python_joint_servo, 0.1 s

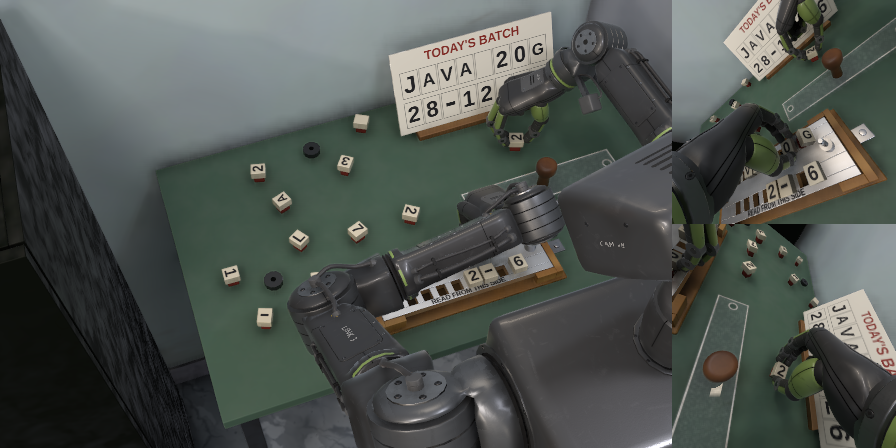R joints 52 17 -21 49 59 -80 -64, 612 -195 35, -1 -1 -100, 39 92 -1, 21, tips 15 29 124, 23 64 125, 6 65 125, -10 40 63, -21 39 57. L joints 53 7 -81 102 17 -99 83, 428 -61 47, -1 2 -100, -100 -3 1, 21, tips 16 -29 124, 24 -64 125, 6 -65 125, -10 -43 56, -22 -41 51. Torso joints 432. Base. Camera -216 355 1130, 57 -15 -81, -32 -95 -5
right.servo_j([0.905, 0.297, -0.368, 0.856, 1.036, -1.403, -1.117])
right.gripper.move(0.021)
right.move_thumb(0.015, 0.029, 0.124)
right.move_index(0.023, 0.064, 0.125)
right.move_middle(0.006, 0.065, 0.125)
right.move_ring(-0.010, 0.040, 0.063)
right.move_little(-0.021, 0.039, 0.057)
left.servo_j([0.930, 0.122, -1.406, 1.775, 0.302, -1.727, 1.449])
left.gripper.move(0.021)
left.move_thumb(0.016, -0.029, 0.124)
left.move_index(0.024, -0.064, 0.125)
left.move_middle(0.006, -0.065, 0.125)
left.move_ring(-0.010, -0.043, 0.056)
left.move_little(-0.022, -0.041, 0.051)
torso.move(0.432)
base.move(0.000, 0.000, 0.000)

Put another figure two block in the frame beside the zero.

right.servo_j([0.909, 0.301, -0.367, 0.876, 1.037, -1.419, -1.101])
right.gripper.move(0.006)
right.move_thumb(0.016, 0.038, 0.122)
right.move_index(0.023, 0.058, 0.123)
right.move_middle(0.006, 0.059, 0.123)
right.move_ring(-0.010, 0.040, 0.061)
right.move_little(-0.020, 0.039, 0.055)
left.gripper.move(0.023)
left.move_thumb(0.016, -0.027, 0.124)
left.move_index(0.024, -0.066, 0.125)
left.move_middle(0.006, -0.067, 0.125)
left.move_ring(-0.010, -0.042, 0.056)
left.move_little(-0.021, -0.041, 0.051)
